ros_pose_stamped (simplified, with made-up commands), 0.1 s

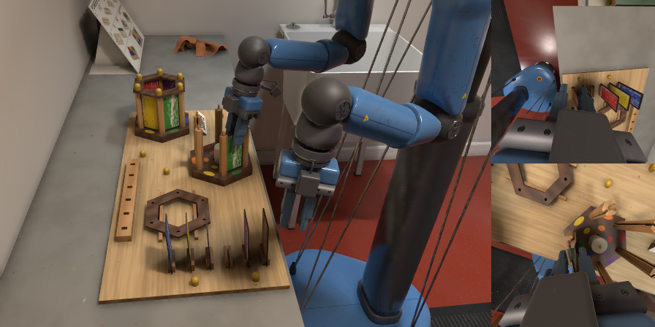R 403 -54 137, 19 11 -98, 51 -86 0, 23. L 342 339 210, 14 11 -98, 97 -22 11, 23. Base. Camera 521 884 726, -13 -81 -58, -99 13 4
right_pose: {position: {x: 0.4028, y: -0.0542, z: 0.1372}, orientation: {x: -0.959, y: -0.261, z: -0.108, w: 0.029}}
right_gripper: {position: 0.0225}
left_pose: {position: {x: 0.3417, y: 0.3386, z: 0.2098}, orientation: {x: 0.777, y: 0.624, z: 0.088, w: 0.003}}
left_gripper: {position: 0.0226}
base: {forward: 0.0000, left: 0.0000, turn_left: 0.000}

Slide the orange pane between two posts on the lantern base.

right_pose: {position: {x: 0.4031, y: -0.0569, z: 0.1736}, orientation: {x: -0.959, y: -0.261, z: -0.107, w: 0.029}}
left_pose: {position: {x: 0.3502, y: 0.3015, z: 0.1874}, orientation: {x: 0.750, y: 0.657, z: 0.074, w: -0.018}}
base: {forward: -0.0001, left: 0.0000, turn_left: 0.000}
